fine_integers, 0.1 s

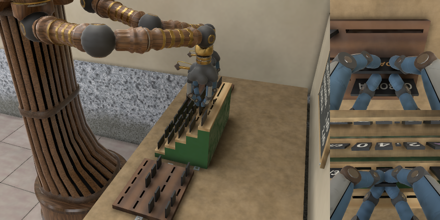R 765 -167 206, 0 0 -100, 77 64 0, 7, tips 0 -13 177, 12 -2 176, -1 13 177, -13 1 177. L 709 367 60, 7 -1 -100, -64 76 -5, 27, tips 0 24 179, 24 0 179, 0 -23 178, -24 0 179. Base. Camera 971 -1360 880, -25 82 -51, 96 29 -1
76549,-16719,20572,-13360,-28390,32,672,0,-1339,17701,1233,-150,17626,-121,1293,17679,-1311,85,17731,70921,36740,6015,-10551,28911,-486,2740,0,2384,17901,2401,10,17882,-38,-2316,17842,-2400,-9,17895,0,0,0

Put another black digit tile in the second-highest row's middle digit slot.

76595,-16753,20364,-13376,-28428,-33,0,-100,-31,16896,-267,749,16725,281,-507,16578,789,-1115,16331,70924,36726,6039,-10553,28911,-485,2734,0,2348,17842,2414,16,17880,-27,-2352,17859,-2387,-12,17897,18,-13,-4
